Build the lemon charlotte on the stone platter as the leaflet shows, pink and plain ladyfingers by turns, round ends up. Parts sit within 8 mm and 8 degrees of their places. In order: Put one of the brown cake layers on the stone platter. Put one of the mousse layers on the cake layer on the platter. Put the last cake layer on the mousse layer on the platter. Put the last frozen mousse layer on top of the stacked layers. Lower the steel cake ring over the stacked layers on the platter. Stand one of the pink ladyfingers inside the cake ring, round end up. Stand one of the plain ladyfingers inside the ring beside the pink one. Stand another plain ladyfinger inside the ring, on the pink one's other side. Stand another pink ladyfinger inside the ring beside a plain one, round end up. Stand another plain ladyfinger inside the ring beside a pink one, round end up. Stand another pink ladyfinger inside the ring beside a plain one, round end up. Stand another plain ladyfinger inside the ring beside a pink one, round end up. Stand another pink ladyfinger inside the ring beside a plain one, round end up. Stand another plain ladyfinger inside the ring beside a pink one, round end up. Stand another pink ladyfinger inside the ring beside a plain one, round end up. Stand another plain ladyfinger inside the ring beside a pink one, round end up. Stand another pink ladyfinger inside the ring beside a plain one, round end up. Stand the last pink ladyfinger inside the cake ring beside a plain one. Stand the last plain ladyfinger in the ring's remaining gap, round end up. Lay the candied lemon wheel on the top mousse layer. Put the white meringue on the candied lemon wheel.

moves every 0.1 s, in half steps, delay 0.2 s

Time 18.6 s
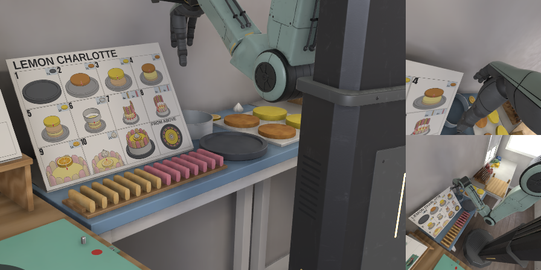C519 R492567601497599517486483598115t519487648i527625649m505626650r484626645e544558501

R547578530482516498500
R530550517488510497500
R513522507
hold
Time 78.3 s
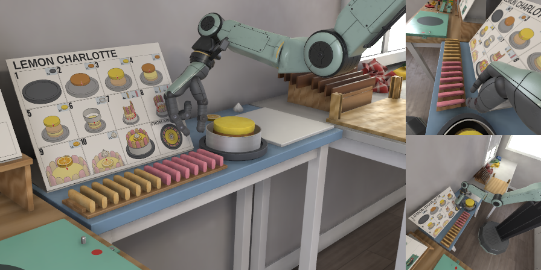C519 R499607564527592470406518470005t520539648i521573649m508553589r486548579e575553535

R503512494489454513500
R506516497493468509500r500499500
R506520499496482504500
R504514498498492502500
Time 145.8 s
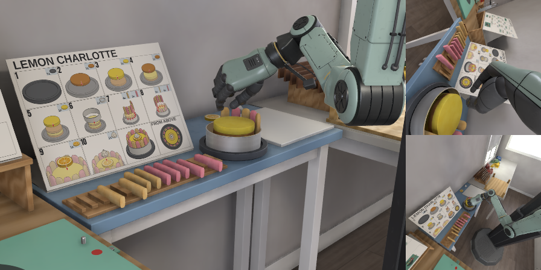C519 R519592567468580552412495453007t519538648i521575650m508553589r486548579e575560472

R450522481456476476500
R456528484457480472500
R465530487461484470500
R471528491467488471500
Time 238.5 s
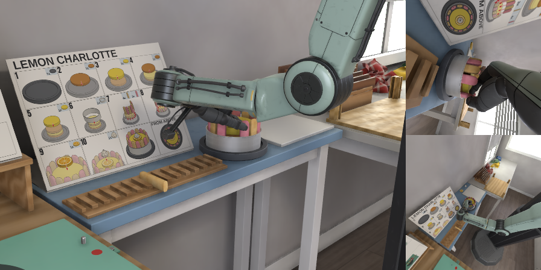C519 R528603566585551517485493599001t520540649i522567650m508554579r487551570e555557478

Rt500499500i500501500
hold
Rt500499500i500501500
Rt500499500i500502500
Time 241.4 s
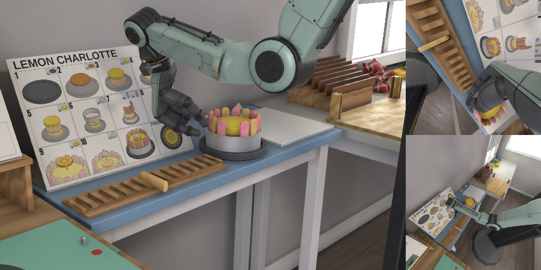C519 R501600545581559493449575542007t520537649i521574650m508553590r487549579e540550490

R453518470456472528500
R453516470459474530500
R453514470459474532500
R455514470459474534500
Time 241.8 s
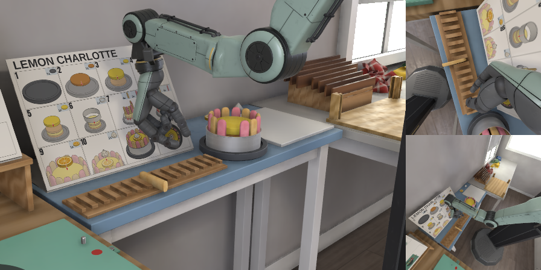C519 R490604538572569489431572502007t520537649i521574650m508553590r487549579e537547495

R455512472461474536500
R459510474463476538500
R463508473464476540500
R470506475465474537500
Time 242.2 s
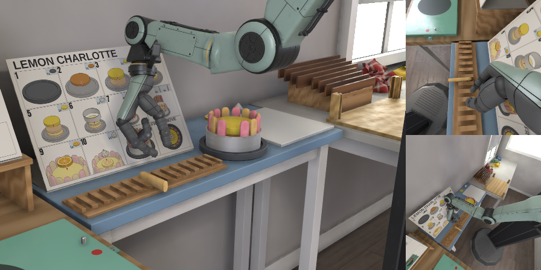C519 R479608531557580481419549467007t520537649i521574650m508553590r487549579e534543500

R478504478467472535500
R486508483475478528500
R495516490486488517500
R500516496493494507500
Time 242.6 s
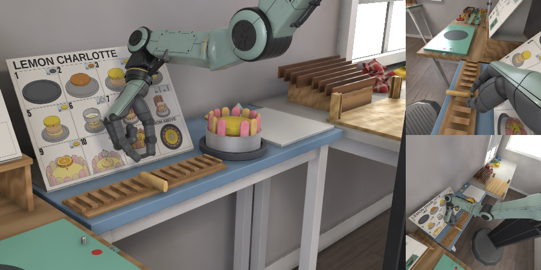C519 R471609525539587469421514441007t520537649i521574650m508553590r487549579e531539507

hold
hold
hold
R504512496
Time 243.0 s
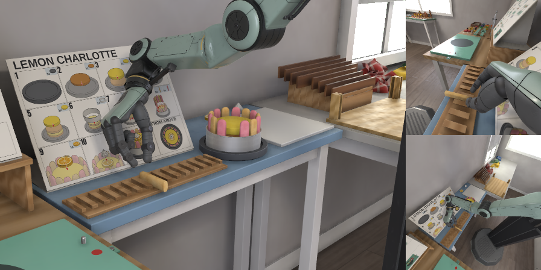C519 R470612524534587465424504435007t520537649i521574650m508553590r487549579e529535510

R507522491
R509524489
R507520491
R505516493
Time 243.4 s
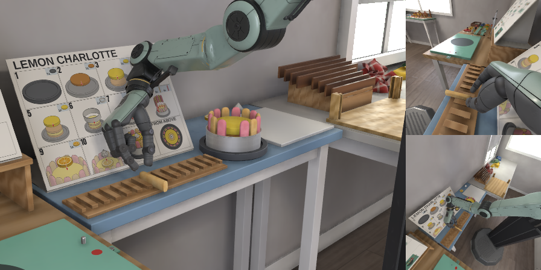C519 R471614523534587465424504435007t520537649i521574650m508553590r487549579e529536510

R504510496
R502506498
hold
R500502500
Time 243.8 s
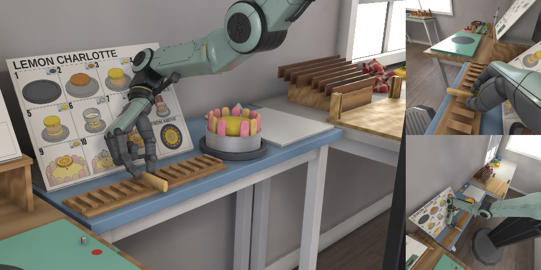C519 R472618522534587465424504435007t520537649i521574650m508553590r487549579e530536509

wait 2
Rt500504500i500497500
Rt500506500i500496500
Rt500501500i500495500
Ri501495500
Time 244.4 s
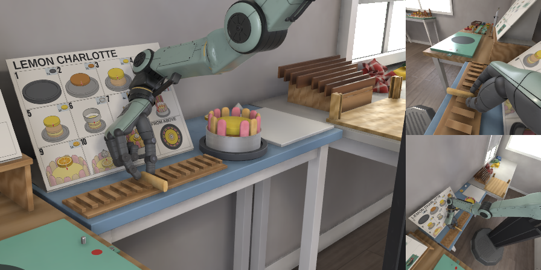C519 R472618522534587465424504435005t520538649i521573650m508553590r487549579e530536509

Ri501495500
Ri501495500
Rt500505499i500497499m500500499
Rt500510498i500495498m500499497r500500498
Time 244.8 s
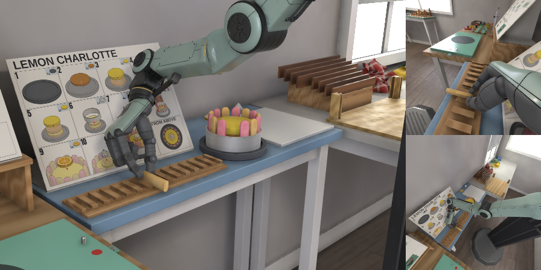C519 R472618522534587465424504435003t520538649i522567651m508553590r487549579e530536509

R502500500m500499496r500500497
R500496500500500502500i501495498m500500496r500500496
R496490502i501494498m500500496r500500497
R494482505t501508498i502492497m500500496r500500497
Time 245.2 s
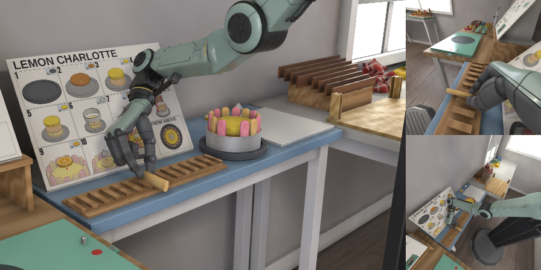C519 R473618522534587465424504435000t520541649i522567650m508552586r487549577e530536509

R493474507t501505498i501494498m500500496r500500497
R493468509m500500496r500501497
R493468515505506493500m500501497
R496474522512514483500r500501498
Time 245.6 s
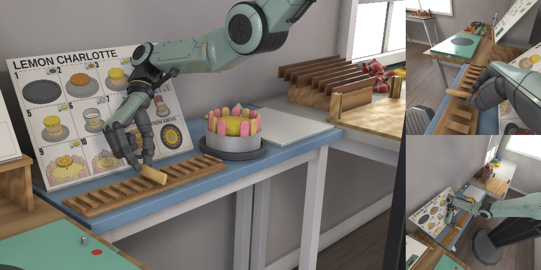C519 R471613523533588465424503435000t520541649i522567650m508553581r487549573e530537509

R502482526522522474500t501507498i501493498r500501498
R513490531529524469500t501508498i501492497m500500498r500501498
R523492532533526467500t500507499i501493498r500501498
R527490534535526465500t500508498i501492497m500500498
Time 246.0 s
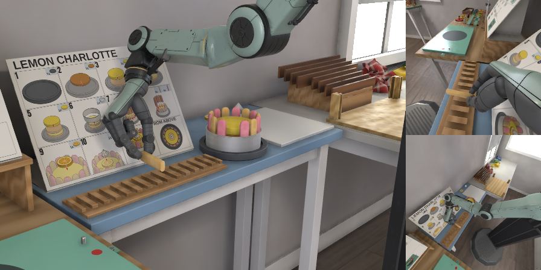C519 R472608528542586471418522447000t520541648i522567650m508553579r487550570e531538507

R531488535535524465500t501510497i502491497
R534488537535524467500t501511497i502489496r500501499
R536486537537526468500t501512497i502488496m500501499
R538482537539526468500
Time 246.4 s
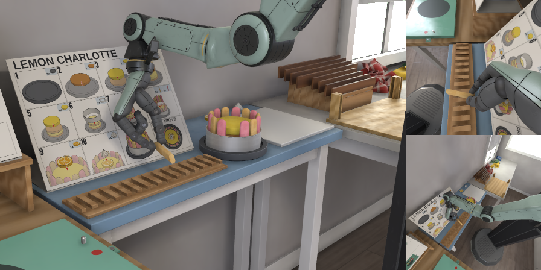C519 R479606537559579482420554473000t519541649i522567650m508554577r487551568e532541503

R540480536539526470500t502512496
R542478536540526472500i502487495
R542478536540526474500
R540476536542528474500
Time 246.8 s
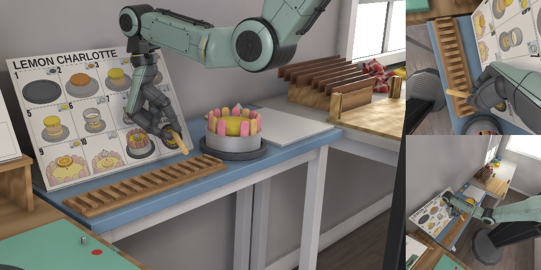C519 R488601545572568489432573507000t520542649i522567650m508555576r487552568e533543499

R539474534542528476500
R541474534542528478500
R541474534542526480500
R539472532544526482500
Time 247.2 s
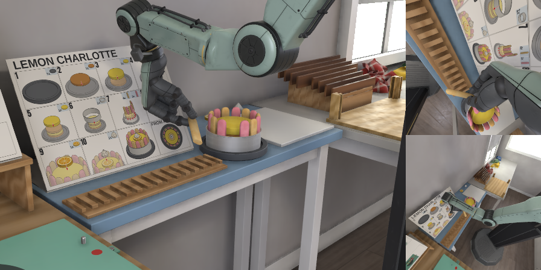C519 R497595553581557491451576544000t520541648i522567650m508555576r487552568e534545496

R539470532547528484500
R539470530547528486500
R539470529545526486500
R539470527545526488500
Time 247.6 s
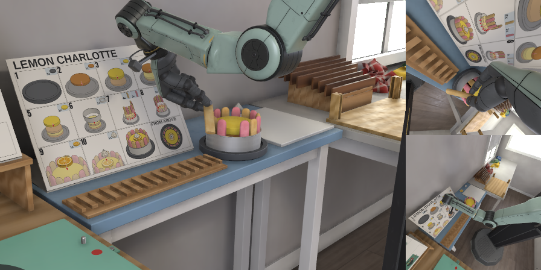C519 R506589560586550490473560576000t520541648i522567650m508555576r487552568e535546494

R538472523547526490500
R538474521545528490500
R534476517543528490500
R531484513539528492500
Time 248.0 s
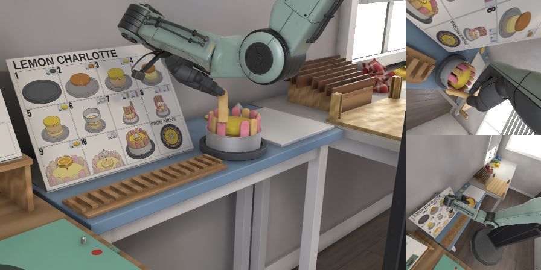C519 R515582565587548489495531595000t520541648i522567650m508555576r487552568e537547493

R523494508532524495500
R514506505520514496500
R508510501510506499500
R504506500502502500500t501510497i502490496
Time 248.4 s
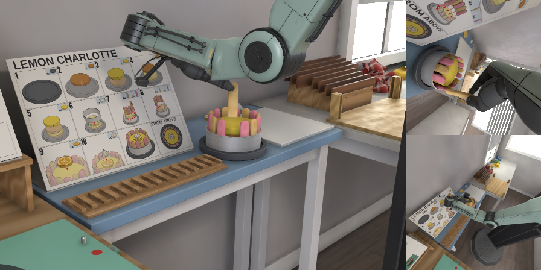C519 R521579568587548484516505599000t520541648i522567650m508555576r487552568e536547494

Rt501506498i501494498
Rt501505499i501495499m500499501
Rr500499501
R498510500502506500500m500499502
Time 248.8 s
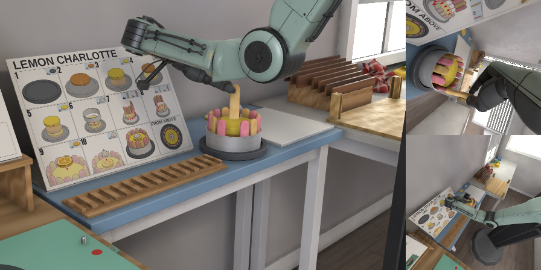C519 R522581568586548484517502598001t520541648i522567650m508554576r487552568e536547494

R498524502504516500500r500499502
R498532504504516500500i501494498
R498532502t501507498i501492497r499500500
R500528502t501509498i501491497m500501499r500501499
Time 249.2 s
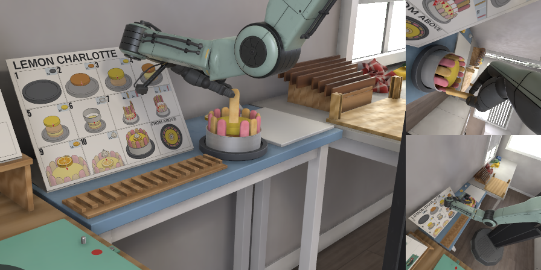C519 R522584568585548478524501597000t520541649i522567650m508553578r487551569e534545496

R500524504500500502500t501508498i501493497m500501498r500501498
R500522504t500506498i500495498m500500499r500500499
R500522504m500499501r500499501
R500522500502500500500t500505499
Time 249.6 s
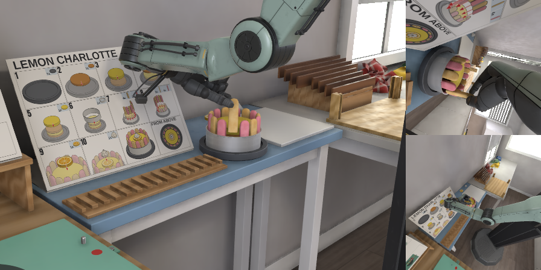C519 R521590569585548477526500597001t520541649i522567650m508554577r486552568e532543498

R499522494506500499500i501494498
R499524488510500499500
R499532488512498501500
R499534490510498501500
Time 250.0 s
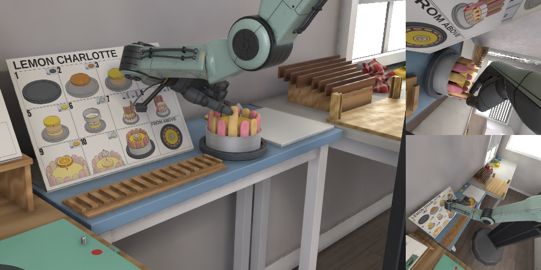C519 R521595568585548478526497596000t520541649i522567650m508553578r486551569e531542499

R501530494508500499500
R500520498t501507498i501493498
R498514498502500500500t501509498i501492498m500501499r500501499
R498508498t501507498i501493498
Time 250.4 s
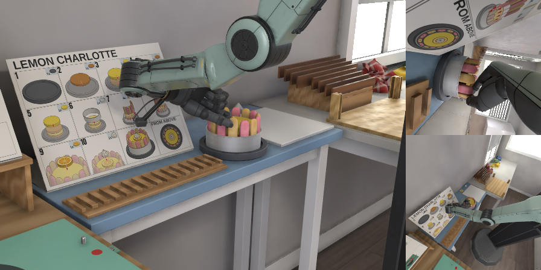C519 R521602567585549482526490596001t520541649i522567650m508553578r486551569e530542498

R500502500t501505498i501494498
Rm500500501r500499501
Ri501495498m500499501
Rt501506499
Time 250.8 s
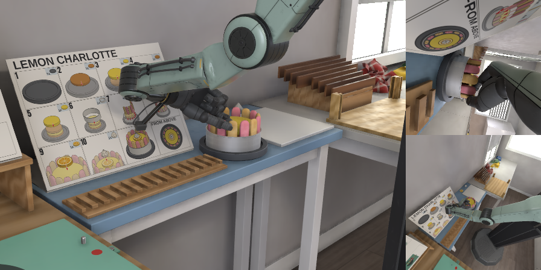C519 R521603567585549482526490596001t520541649i522567650m508554577r486552568e529542498

Rt500503499i500497499
Rt500499500i500499500m500501499r500501499
Ri500501500
Rt500499500
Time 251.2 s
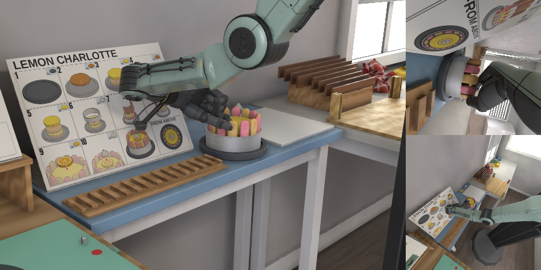C519 R521603567585549482526490596001t519540648i522568650m509553578r486551569e529542498

Rt500499500i500501500
Ri500501500
Rt500497500i499503500
hold
Rt500499500i499504500m500500502r500498505
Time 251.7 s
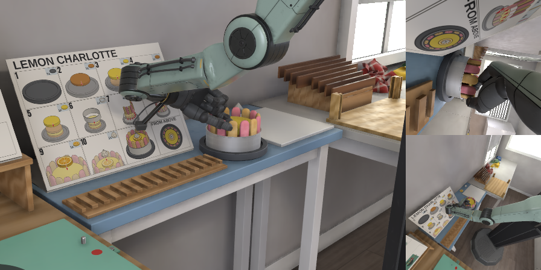C519 R521603567585549482526490596004t519538649i522569650m509554577r486551569e529542498

Rt501501500m500498507r500499506
R500498498i500502500m500499505r500499507
R498496496t500501500i500501500m500497506r500499506
R498490496i500501500m499498505
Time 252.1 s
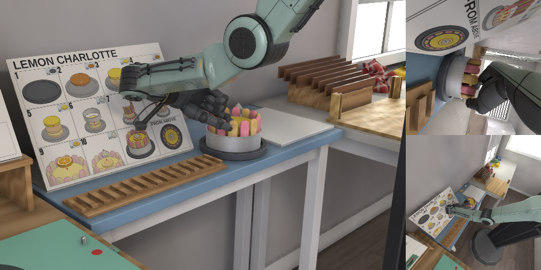C519 R521603567585549482526490596008t519537649i521573650m509553580r486550573e529542498

R500480498r500499503
R500470498m500501502
R502460498m500501502
R502450500m500501502
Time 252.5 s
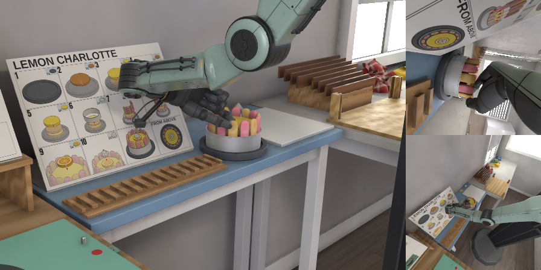C519 R521601566585549482526490596006t519537649i521575650m508551587r487549579e530543497

R500442500m500501502
R500452500m500501501
R500478500
hold
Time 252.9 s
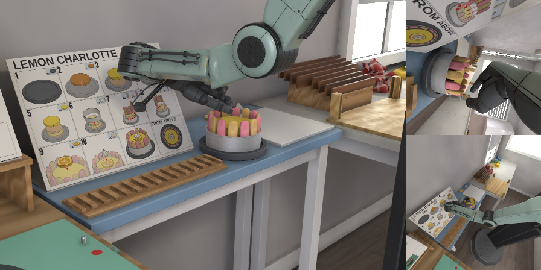C519 R521590566585550483526490596007t519537649i521575650m508552589r487548580e534545495

R500500500
hold
hold
hold
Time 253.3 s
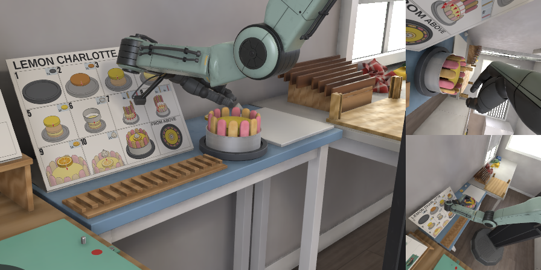C519 R521588566585549482526490596007t519537649i521575650m508552590r487548580e534545495

Rt500495502i499507502
Rt499480503i498523503
Rt500463501i499535501
Rt501460497i500536497
Rt501471496i500526495
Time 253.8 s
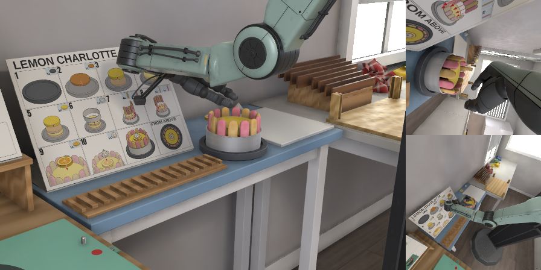C519 R521588566585549482526490596029t519524651i520591653m508553590r487548580e534545495

Rt500484497i500514497
hold
Ri500502500
R501498506500500504500t500502501i500493502
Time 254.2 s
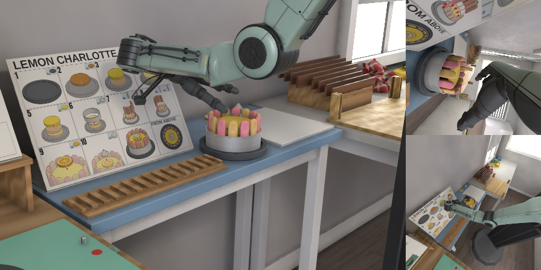C519 R521588566585549482526490596082t519487648i519624648m508553590r487548580e534545495

R500488540508498517500t500505501i500489501
R499478578515496531500t500508501i500489500
R500470602516496541500t500510501i500492499
R498466613518496546500t501510501i500493500
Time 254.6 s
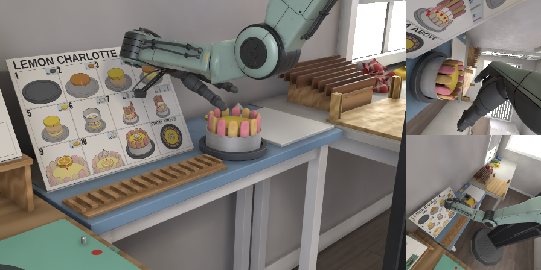C519 R521586572581557485526488596075t519490648i520614651m508553590r487548580e535545496

R497462617519496548500t500507499i500491500
R497462615517496549500t500506499i500490495
R497460615515498551500t500507500i500492494
R497460615515500551500t500508499i500496494
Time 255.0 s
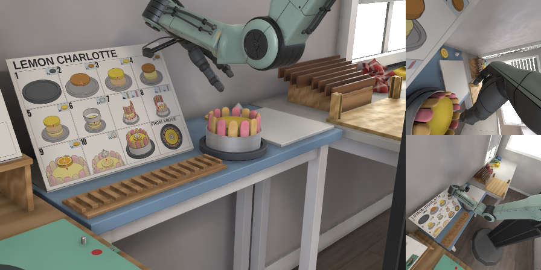C519 R519580597557582495528486595057t520502649i520603650m508553590r487548580e538543504

R495458617513500551500t500509494i500498495
R495460615511500553500t501508494i500498498
R495456613509498553500t500508501i501491497m500500497r500500498
R494456609507498554500t500498502i500501500m499500500r500499500
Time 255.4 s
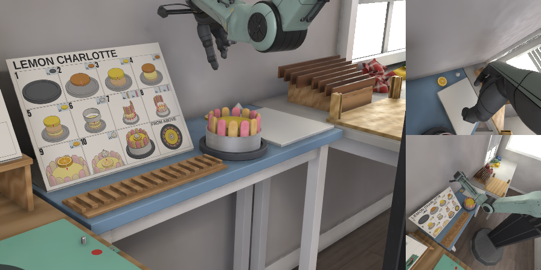C519 R517572623523597503533489594042t520513646i520596642m508553590r487548580e541537517

R495460597504500548500t500500495m500500501r500500501
R497468577502500538500t498499494i499505500r500500501
R498480542502498524500t499500496
Rt500500498
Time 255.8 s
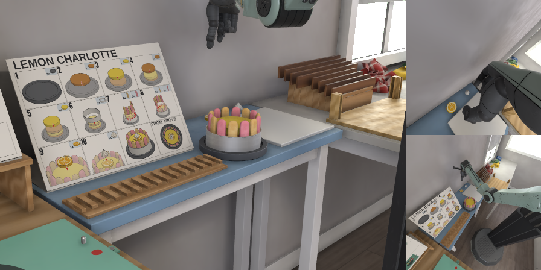C519 R514563645488599506536498593039t520516643i520596641m508553590r487548580e546527532

R500500498
hold
hold
hold
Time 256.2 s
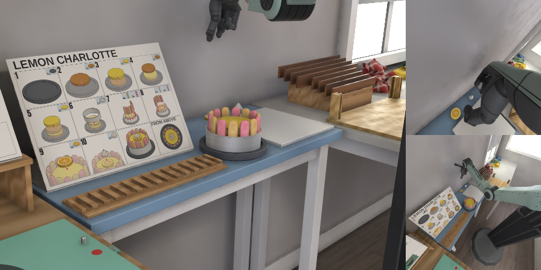C519 R514562649481598507535500594039t520516640i520596641m508553590r486548580e548524536

R498502500
R498502500
hold
hold
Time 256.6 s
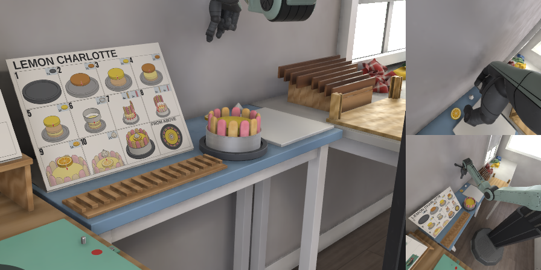C519 R513562649480598507535500594039t520516640i520596641m508553590r486548580e548524536

hold
R500506500
R500516500e500514500
R500526498e500528500
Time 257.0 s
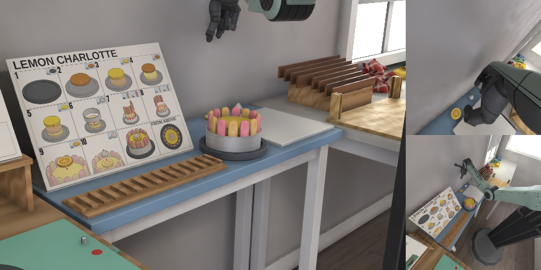C519 R513562649480598508535500594039t520516640i520596641m508553590r486548580e548524536

R500534498e500536500
R500542500e500538500
R500548500e500540500
R500542500e500540500
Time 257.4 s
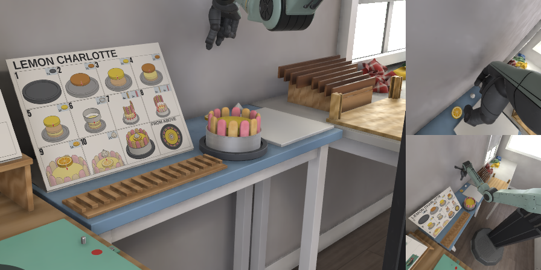C519 R513569649481598507535500594039t520516640i520596641m508553590r486548580e548529536

R500538500e500540500
R500538500e500540500
R500540500e500540500
R500540500e500540500
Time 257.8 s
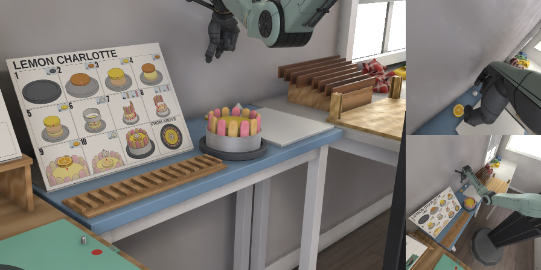C519 R513579649481598507535500594039t520516640i520596641m508553590r486548580e548538535

R500538500e500540500
R500540498e500540500
R500538498e500540500
R500540500e500540500
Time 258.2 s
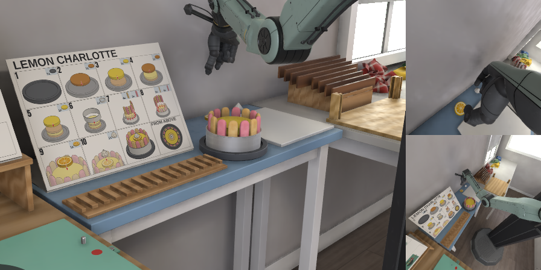C519 R513587649480598507535500594039t520516640i520596641m508553590r486548580e548547536

R500538500e500540502
R502538500e500540500
R502538500e500540500
R500540500e500540500
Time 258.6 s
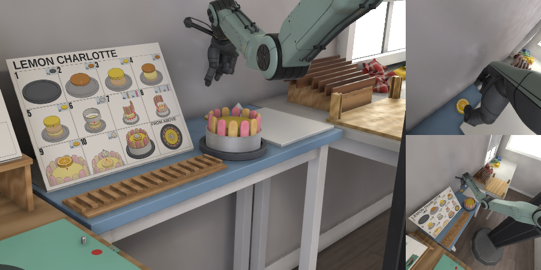C519 R513596649481598507535500594039t520516640i520596641m508553590r486548580e548556535

R500540500e498540500
R500540500e500540500
R500538498e500540500
R500536498e500538500
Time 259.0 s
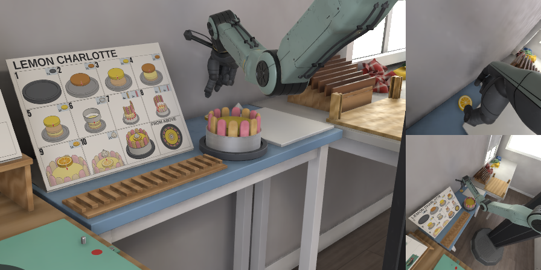C519 R513605649481598507535500594039t520516640i520596641m508553590r486548580e548564536

R500536500e500538500
R500532500e498538502
R500524500e498534502
R500512500e498520502
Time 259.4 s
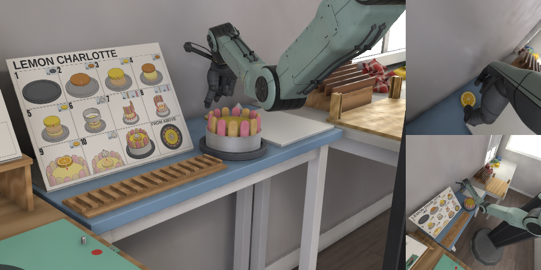C519 R513613649481598507535500594039t520516640i520596641m508553590r486548580e548573535

hold
hold
hold
hold
